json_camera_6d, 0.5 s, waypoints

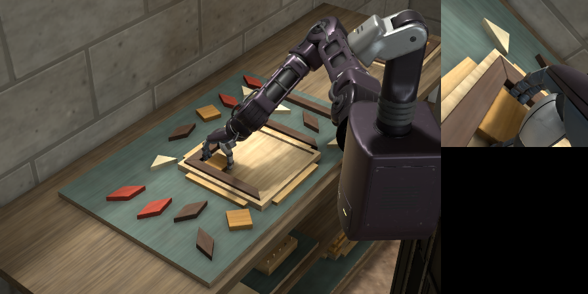R -5 36 1725, 1 80 59, -78 -37 50, 58, tips 12 4 105, 20 75 106, 5 75 105, -8 34 47, -18 35 43. Base. Camera 1924, -1 -80 -60
{"arm": {"position": [-0.005, 0.036, 1.725], "rotation": [-0.623, 0.469, -0.626, -0.782, -0.366, 0.505], "gripper": 0.058, "thumb": [0.012, 0.004, 0.105], "index": [0.020, 0.075, 0.106], "middle": [0.005, 0.075, 0.105], "ring": [-0.008, 0.034, 0.047], "little": [-0.018, 0.035, 0.043]}, "base": [0.000, 0.000, 0.000]}

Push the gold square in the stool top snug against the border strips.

{"arm": {"position": [0.022, 0.037, 1.698], "rotation": [-0.630, 0.469, -0.619, -0.776, -0.336, 0.534], "gripper": 0.060, "thumb": [0.012, 0.003, 0.105], "index": [0.020, 0.075, 0.106], "middle": [0.005, 0.076, 0.105], "ring": [-0.008, 0.034, 0.053], "little": [-0.018, 0.033, 0.047]}, "base": [0.000, 0.000, 0.000]}
